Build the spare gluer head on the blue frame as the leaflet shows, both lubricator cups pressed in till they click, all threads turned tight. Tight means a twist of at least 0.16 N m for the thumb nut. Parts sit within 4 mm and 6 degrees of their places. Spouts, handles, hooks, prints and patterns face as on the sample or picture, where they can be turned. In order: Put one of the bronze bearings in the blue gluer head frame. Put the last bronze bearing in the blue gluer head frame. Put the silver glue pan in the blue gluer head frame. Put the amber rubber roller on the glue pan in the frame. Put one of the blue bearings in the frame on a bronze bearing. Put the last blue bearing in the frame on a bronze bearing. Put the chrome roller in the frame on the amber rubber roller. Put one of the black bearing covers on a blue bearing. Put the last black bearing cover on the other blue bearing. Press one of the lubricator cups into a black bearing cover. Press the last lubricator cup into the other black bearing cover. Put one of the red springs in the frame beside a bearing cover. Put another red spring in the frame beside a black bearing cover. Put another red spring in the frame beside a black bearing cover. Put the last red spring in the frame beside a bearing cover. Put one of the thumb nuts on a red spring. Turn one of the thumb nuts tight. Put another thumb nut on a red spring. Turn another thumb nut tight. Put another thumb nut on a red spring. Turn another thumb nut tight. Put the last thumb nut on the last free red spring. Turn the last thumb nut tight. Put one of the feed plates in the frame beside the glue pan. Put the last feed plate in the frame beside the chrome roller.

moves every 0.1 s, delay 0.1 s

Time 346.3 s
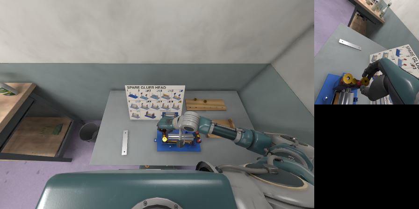C559 R513657300500600499408501540019t515529624i524564625m506563625r490541557l478541552e611598261 E500560

R498500499501557500500t503516496i498492498m500492498
R499500500501559500500t504523492i498488496m500489496
R499500500501560499500t502515495i499493497m500493497
R499500500501560499500t500503499i500499499m500499499e432546469
R499500499500552499500t499499500i500501500m500502500
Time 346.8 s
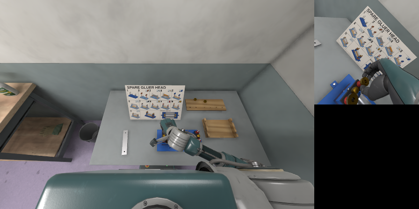C559 R513657300499600500483500599017t515530624i524563625m506561625r490543557l478541552e592621241 E500560

R499500499500531499500t500498500i500502500m500502500
R499500499500512499500t501498500i500502500m500502500
Rt501497500i500503500m500502500
Rt501495500i500506501m500507500r500499502l500500502
Rr500500504l501498503
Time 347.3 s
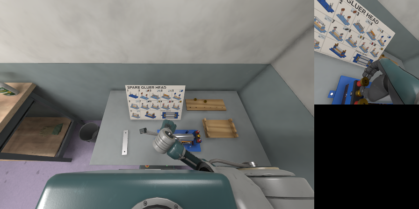C559 R514657300500600500531500595024t515527624i524566625m506565625r490543557l478541552e575630235 E500560

Rr500498505l500499502
R499500500500493500500m500502500r500500504l501498503
R499500500500473500500r500500502l501498503
R499500500500453500500r500500502e562468521
R499500500500444501500r500500502l500500502
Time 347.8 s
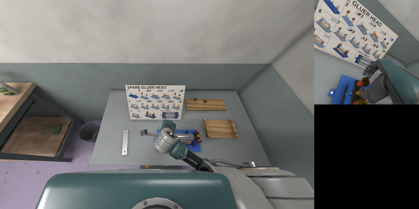C559 R514657300500600500516500599034t515522624i524571625m506572625r490542562l479539556e581628236 E500560

R499500500500442501500
R497499499500441501500r500499502
R497499498500443501500l500500501
R498499499500447501500
R499499500500450501500
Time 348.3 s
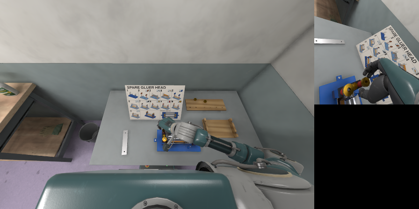C559 R513658300501600500418501558034t515522624i524571625m506572625r490541565l479539559e610601259 E500560

R499498500499451501500
R499498500499452501500
R499499499499450501500
R498499498500446500500
R498499498500443500500t500504500i500495500m500496500
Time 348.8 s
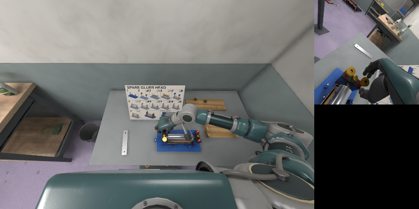C559 R513658300501600500401501483034t515522624i524571625m506572625r490541566l479538559e609592275 E500560

R498499499499441500500
R499499499499441500500i500495500m500495500
R498499498499441500500t500503500i500496500m500495500
R499499498499441499500t500503500
R499499499500441499500t500499500i500499500m500501500
